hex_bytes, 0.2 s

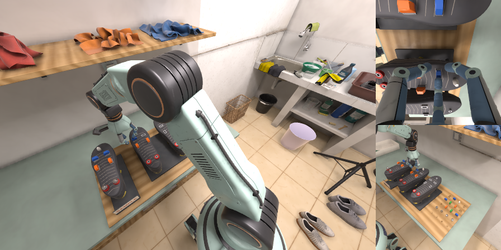R -305 520 373, -1 100 0, -13 0 99, 33, tips 0 -24 146, 20 12 146, -22 13 148. Base. Camera 714, 0 75 67, 100 0 0

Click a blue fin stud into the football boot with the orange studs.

800800800800800800B638007C18008448268057D181D7F5800800800
